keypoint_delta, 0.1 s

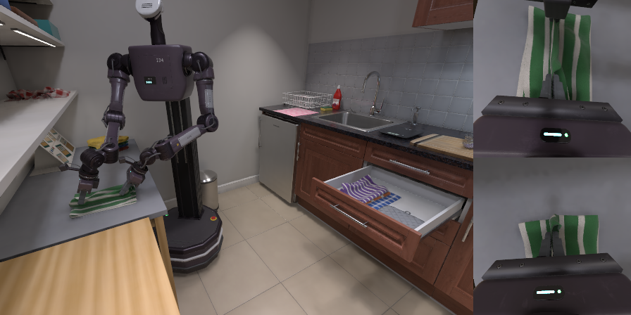R -677 539 826, -42 90 -9, -42 -10 90, 3. L -533 540 898, -63 75 -20, -42 -11 90, 3. Base. Camera 1356, -1 39 92, 100 2 0

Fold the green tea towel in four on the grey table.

R500501499499500505503501496 L500501498503501497499500505 B500500500
